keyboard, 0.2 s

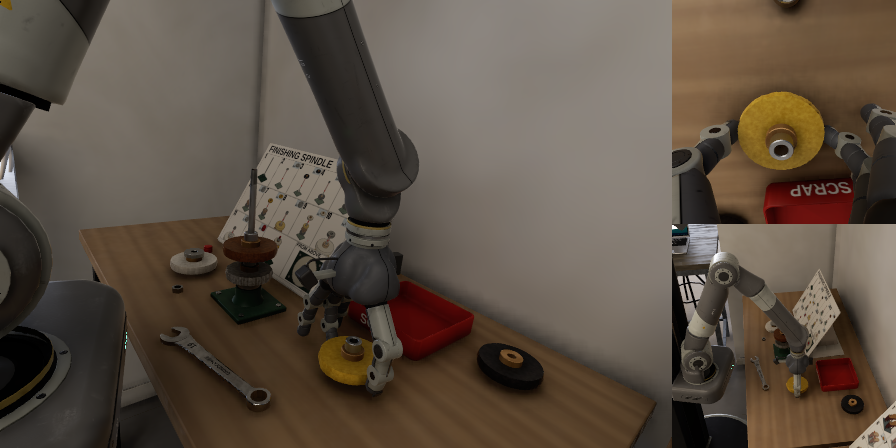R 59 340 494, 0 100 0, -52 0 86, 90, tips 0 -61 176, 30 95 176, 0 52 178, -30 95 176. Camera 374, 3 28 96, 99 -11 0

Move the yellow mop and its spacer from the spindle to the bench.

> a1 f6 x15
